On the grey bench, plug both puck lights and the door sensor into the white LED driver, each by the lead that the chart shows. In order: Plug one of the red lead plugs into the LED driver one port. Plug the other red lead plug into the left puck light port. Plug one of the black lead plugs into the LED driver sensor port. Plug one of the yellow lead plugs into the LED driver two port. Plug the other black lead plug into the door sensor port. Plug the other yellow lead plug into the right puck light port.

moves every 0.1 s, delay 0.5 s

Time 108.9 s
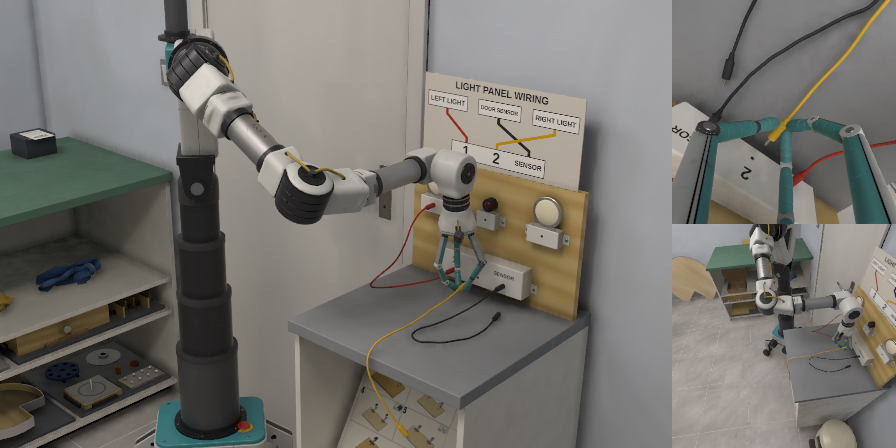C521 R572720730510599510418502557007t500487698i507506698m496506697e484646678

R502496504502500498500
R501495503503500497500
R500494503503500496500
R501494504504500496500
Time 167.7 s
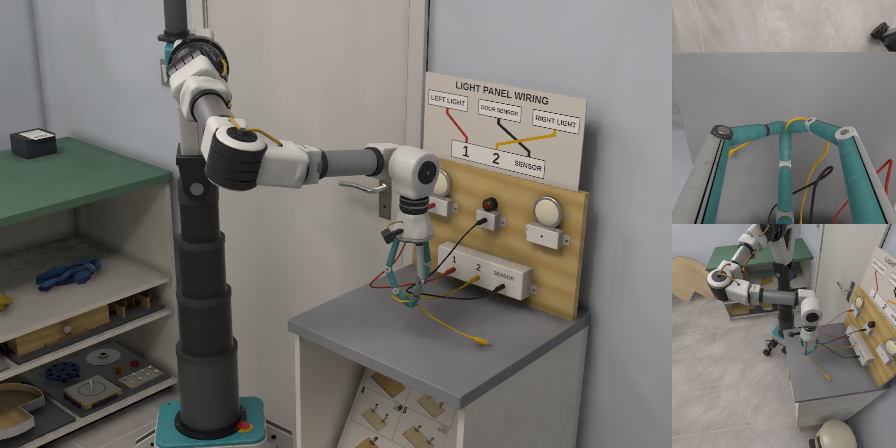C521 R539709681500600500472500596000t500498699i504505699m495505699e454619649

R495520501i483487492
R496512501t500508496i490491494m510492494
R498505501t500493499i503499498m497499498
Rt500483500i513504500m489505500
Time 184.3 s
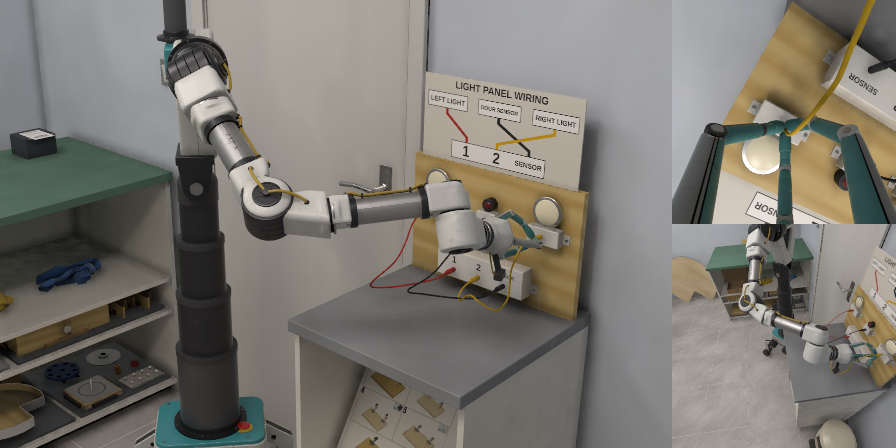C521 R607684710566532568428501569002t500495698i506504698m493506697e468650668

R508501515
hold
hold
hold
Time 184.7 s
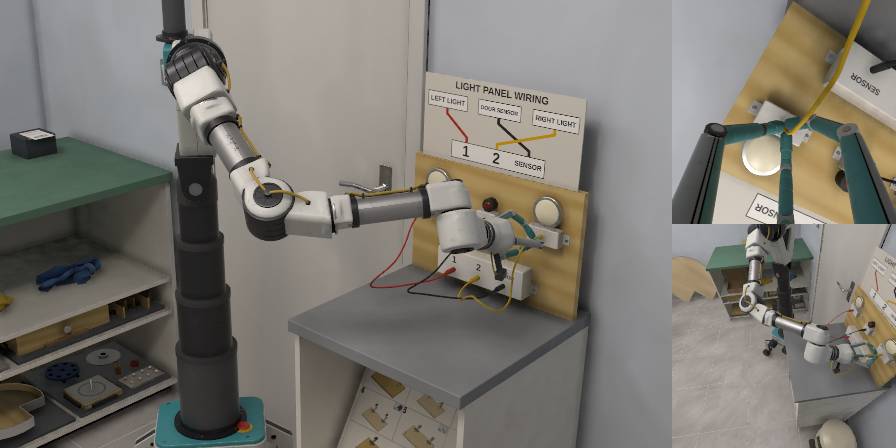C521 R608685710566532568428501569002t500495697i508502699m495507696e469650669

R502503510t500517493i471493487m520479489
R499504506t500515494i473494488m517481491
R497504503t500514494i475496489m516482491
R495504501t500513495i477493490m516485492
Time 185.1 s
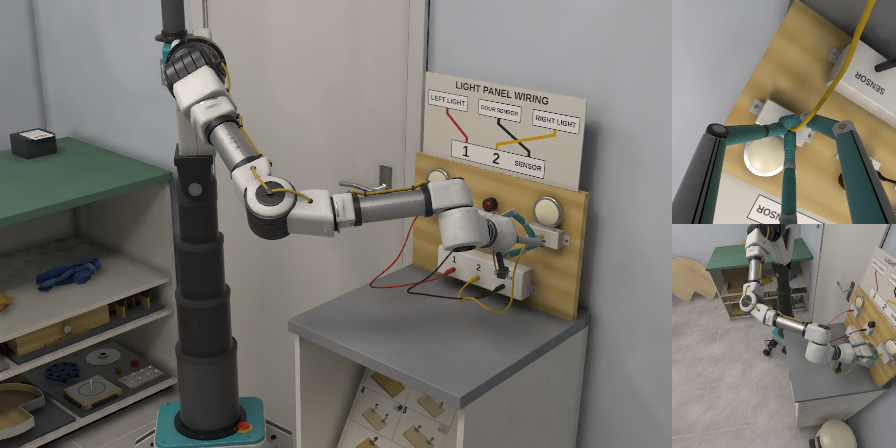C521 R609684711566532568428501570000t500499696i507495697m499510696e470650669

R495503501t500506498i485497494m509489496
Rt500494501i499505499m496496501
R496503501t500485503i509511502m487502503
Rt500485503i509517502m485502503
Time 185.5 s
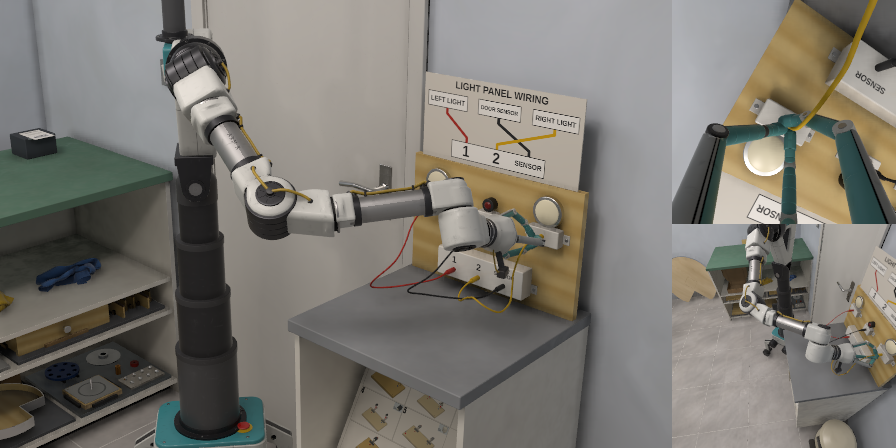C521 R609684711566532568428501569001t500499696i507494697m500509695e469649669

Rt500489503i509512503m485503504
Rt500497501i503506501m493501502
Rt500499500i500501500m499500500
Rt500501500i498500500m503499499
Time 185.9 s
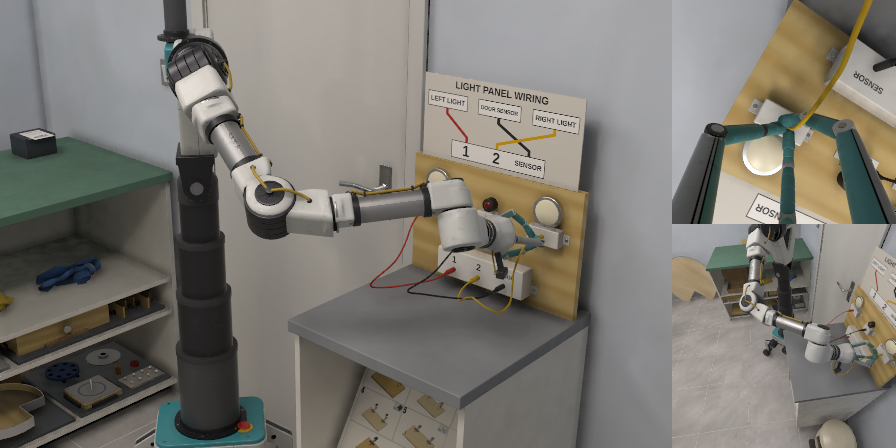C521 R608684711566532568428501569002t500496696i508494697m498507696e469650669

R498498501
hold
Ri499500500
hold
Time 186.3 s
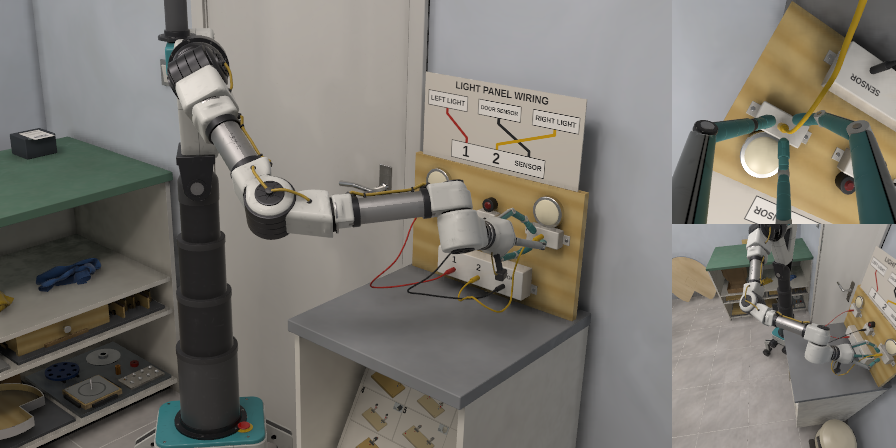C521 R608685711566532568428500569026t500482700i517509700m482510700e468650669

hold
R498499502t500502500i499499500m501499500
Rt500506498i493496498m506496498
Rt500503500i498499500m501499500
R498499501t500505500i497498500m503498500
Ri498499501m502499501
Rt500505500i497498500
Rt500505500i496498500m504498500
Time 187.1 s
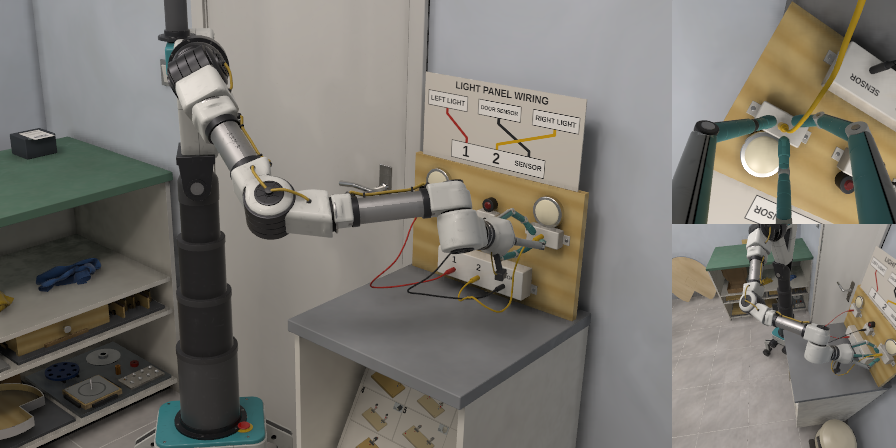C521 R608685711566532568428501569022t500483700i515509699m485509699e468650668

Rt500505500i496498500m500501500
Rt500499500i496498500
Rt500505498i496497498m506496498
Rt500511495i489493494m515491494
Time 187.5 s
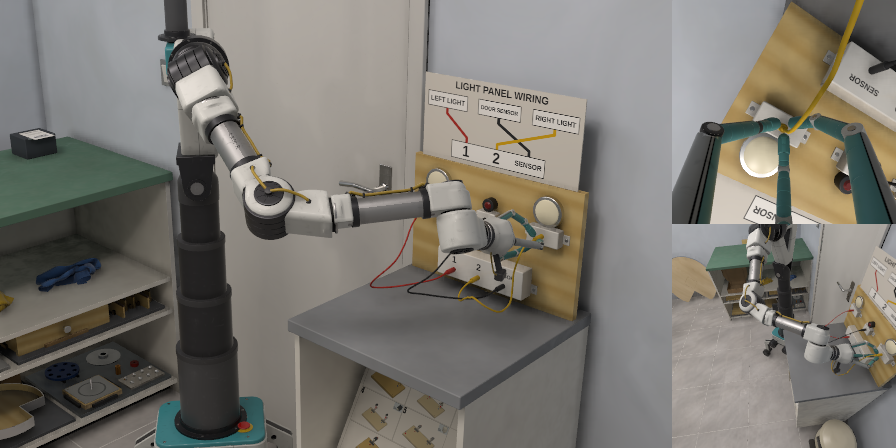C521 R608685711566532568428501569011t500489699i511506699m489506699e468650668

Rt500514495i486492493m518489493
Ri486492493m516491493
R499498502
R500498504
R501498505
Rt500513495i485491493m515490494
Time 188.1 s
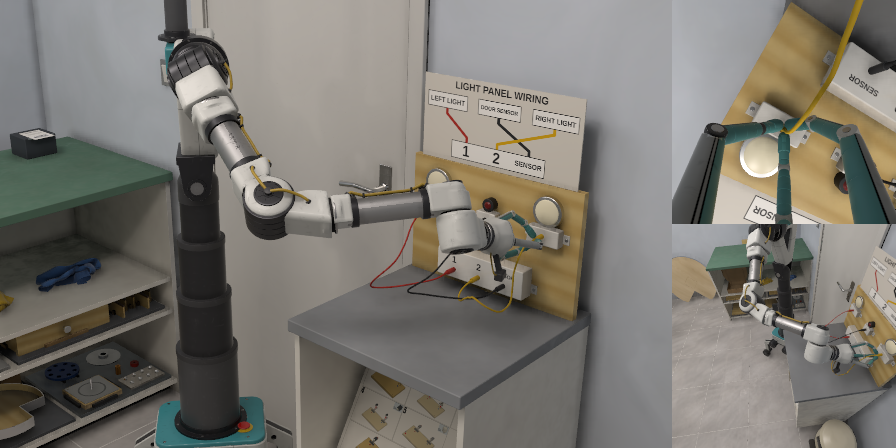C521 R607685711566532568428501569004t500493699i507504699m490506699e468650668

Rt500515494i483490492m517489493
Rt500516493i480489490m519488491
Rt500517493i479488490m520487491
hold
hold
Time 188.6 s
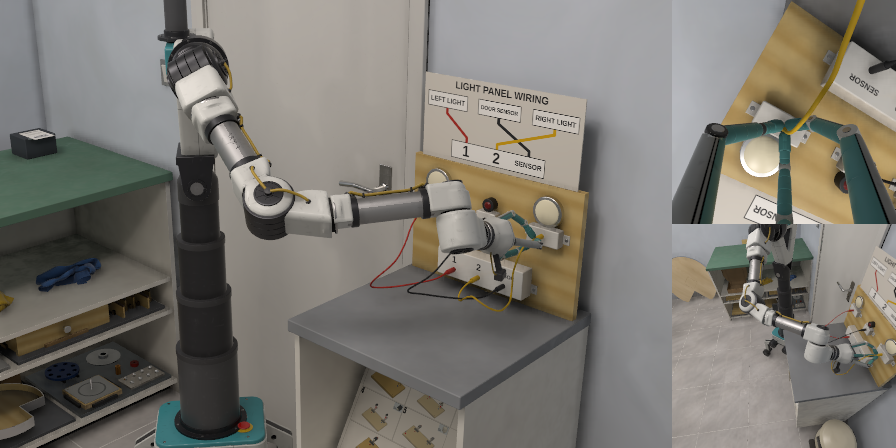C521 R607685711566532568428501569003t500493699i507504699m492506698e468650668

R501499505t500521491i475485487m525484488
R502499506t500522491i473485486m526483487
R503499507
R504499508
R505500509m526483487
R505500510
R505500511
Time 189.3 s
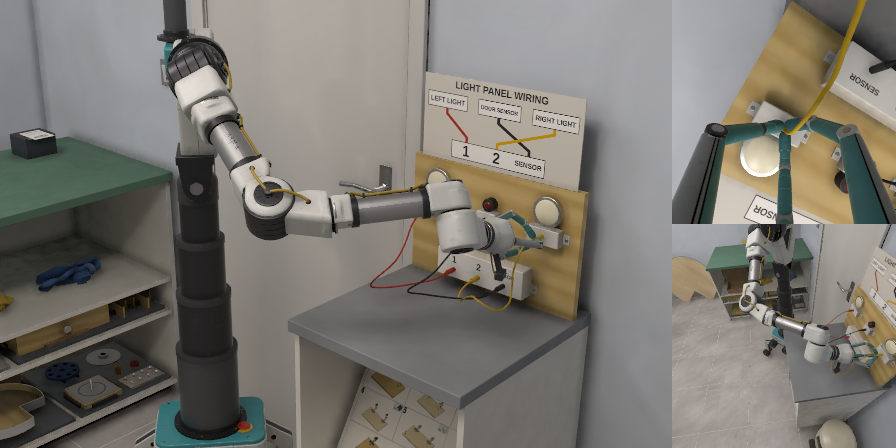C521 R608685711566532568428501569002t500494698i506503699m492506698e468650669

R505500512
R505500512
R505500512
hold
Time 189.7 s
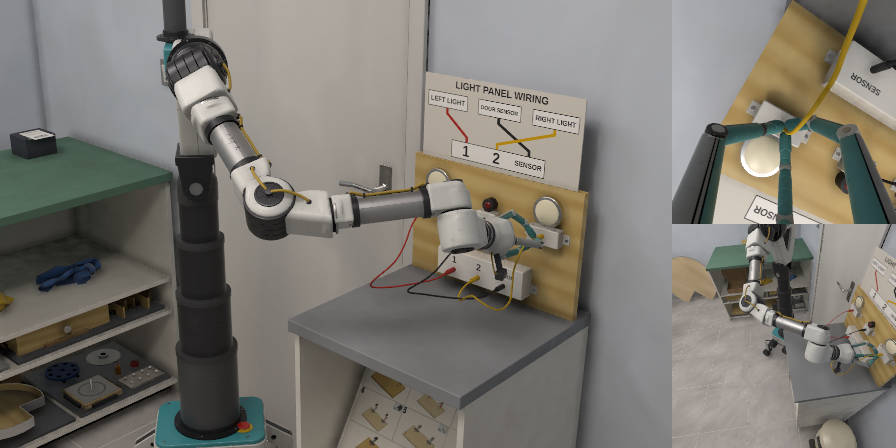C521 R608685711566532568428501569002t500494698i507503699m493506698e469650669

hold
R501500507
R498500502
R497499500
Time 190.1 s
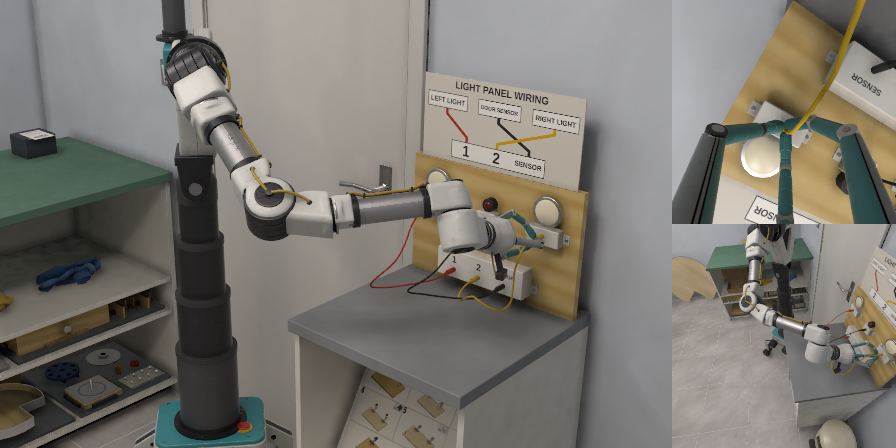C521 R608685711566532568428501569002t500494698i507503699m493507697e469650669

R496499499
Rt500513494i481490491m518488492
Rt500498498i497499497m503496498
Rt500488501i509506501m492503502
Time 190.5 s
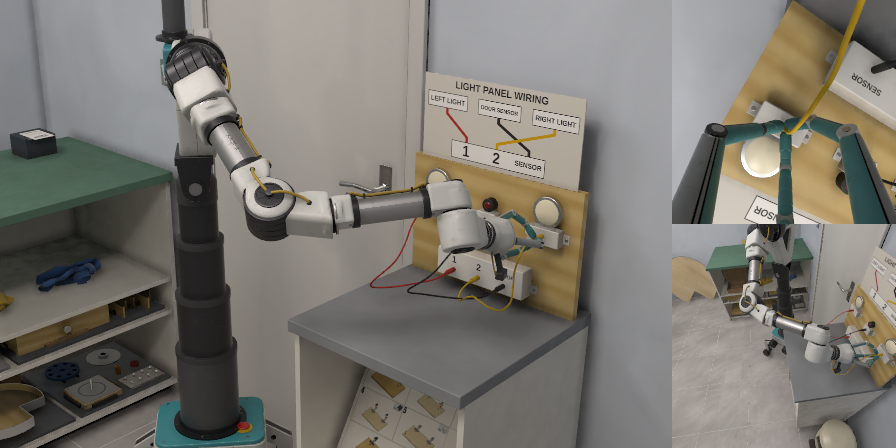C521 R608685711566532568428501569002t500494698i507503699m493506697e469650669

R499499500t500487502i511507501m490504502
Rt500489502i511507502m489506503
R499498501t500496501i504503501m494503501
Rt500500499m499500500
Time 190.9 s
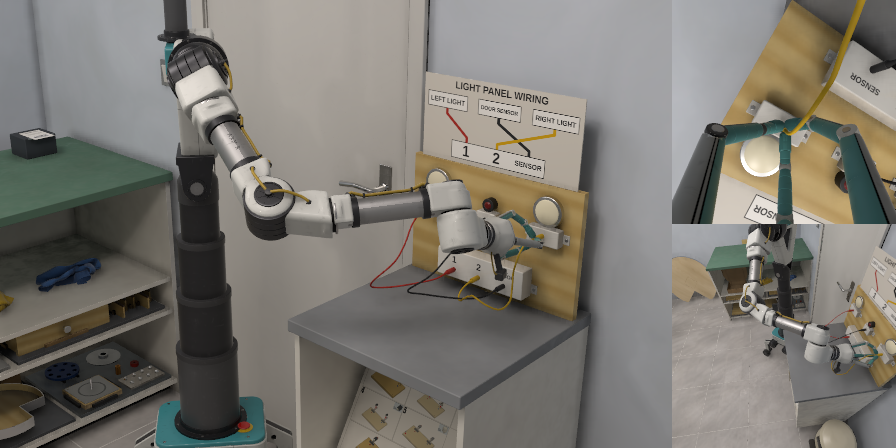C521 R608685711566532568428501569002t500494698i507503699m493506698e468650669

R498498501t500501500i499499500
R496497499499500501500m502499500
R494495497497500503500m501500500
R492493494494500505500
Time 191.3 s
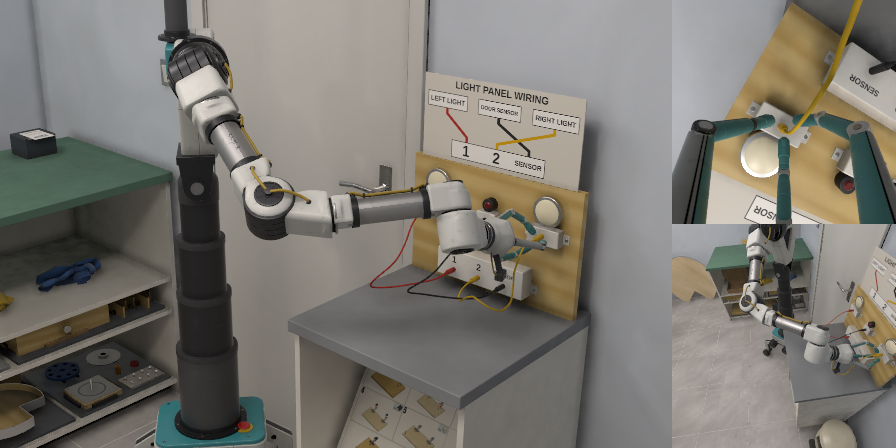C521 R608685711566532568428501569028t500480700i518510700m482510700e468650669

R490490492492500507500t500498500i502501500m498501500
R488488490490500509500t500492500i507504500m493504500
R486485488488500511500t500487500i511507500m489507500e501468482
R484483485485500514500t500484500i514508500m486508500
R482481484483500516500t500486500i512507500m488507500
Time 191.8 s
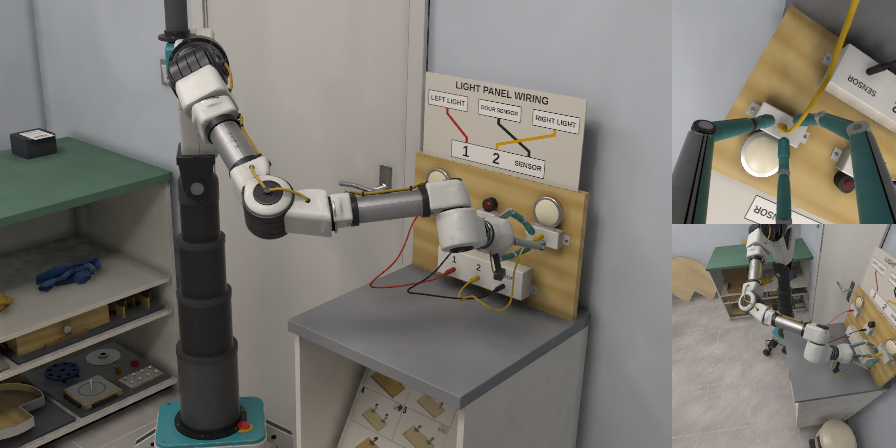C521 R607685710565535568428500569026t500480700i517510700m483510700e467649668

R481480483482500517500
R481479482481500517500
R481479482481500517500
R482478482481500518500
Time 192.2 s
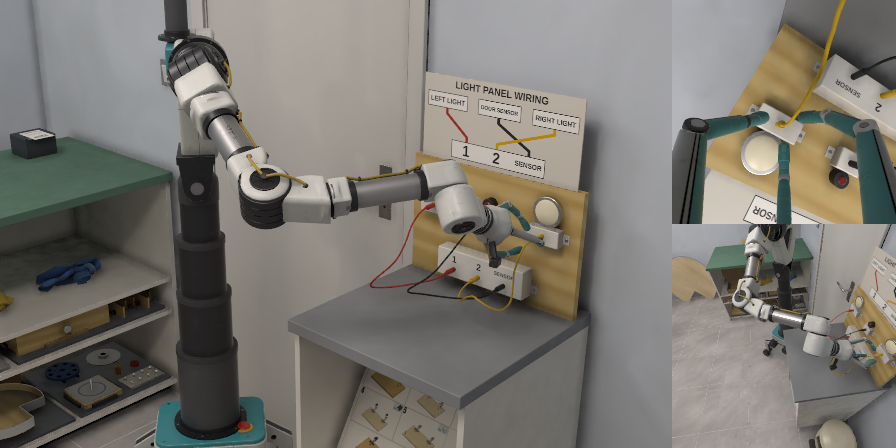C521 R603683706561548563428500569047t500469700i526515700m474515700e466642663

R482478483481500518500
R482478483481500518500
R482478484481500518500
R482478484481500517500
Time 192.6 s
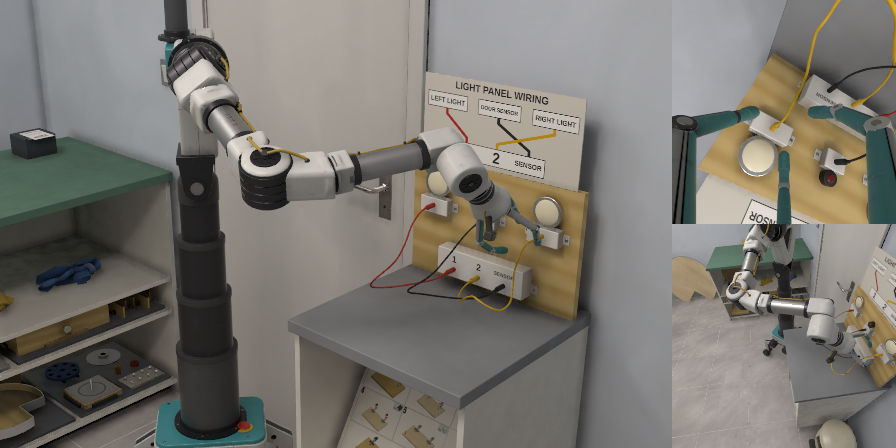C521 R597678700550570552428501569069t500458700i535520700m465520700e467631658

R484479485482500516500
R486482487484500514500
R490487492488500510500
hold
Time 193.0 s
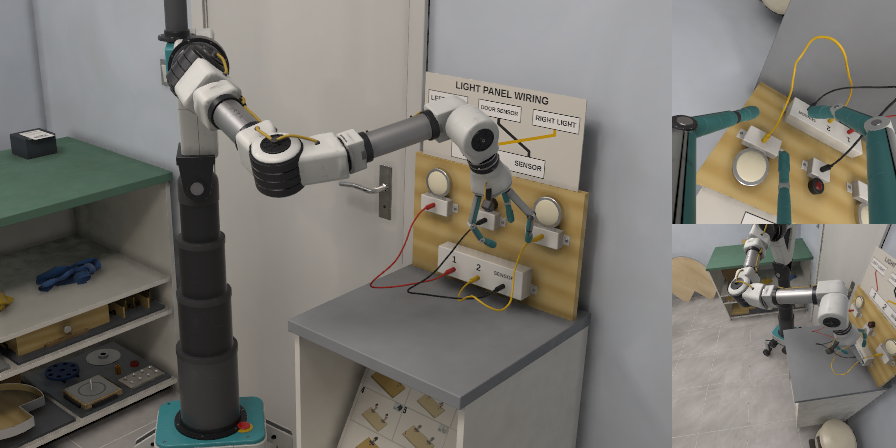C521 R590673693534587536427500569069t500458700i535520700m465520700e473625659

R496496499
hold
hold
hold
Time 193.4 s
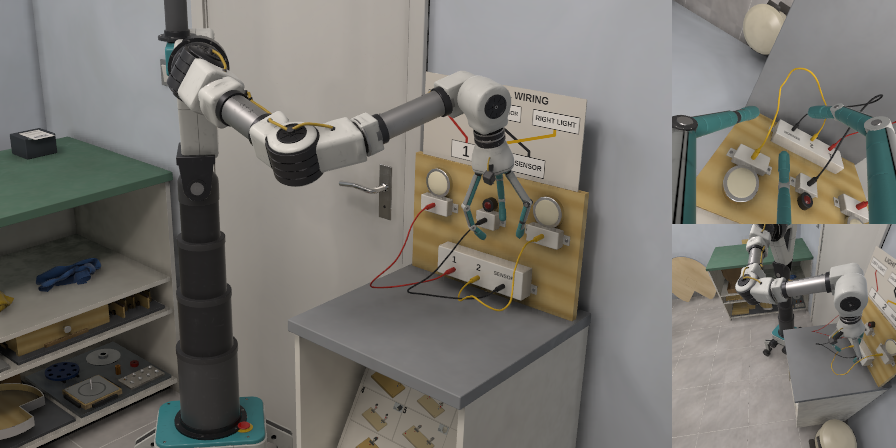C521 R585668687518596519427500569069t500458700i535520700m465520700e481621663

hold
hold
hold
hold
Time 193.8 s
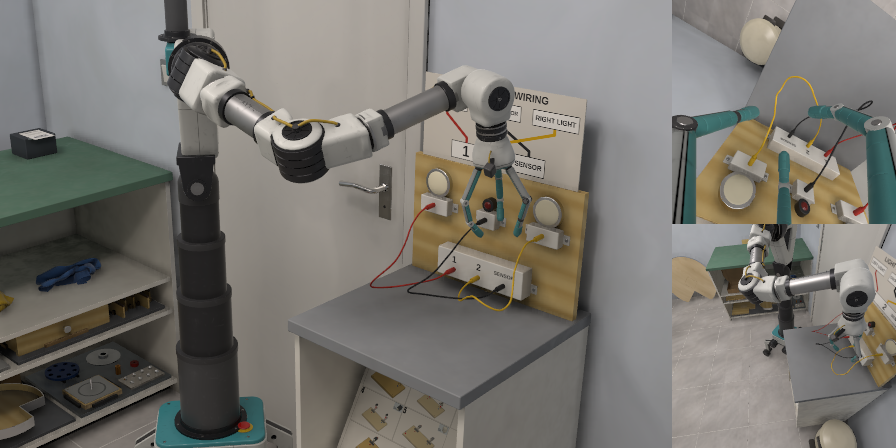C521 R583667686515598515427501569069t500458700i535520700m465520700e483620665

hold
hold
hold
hold
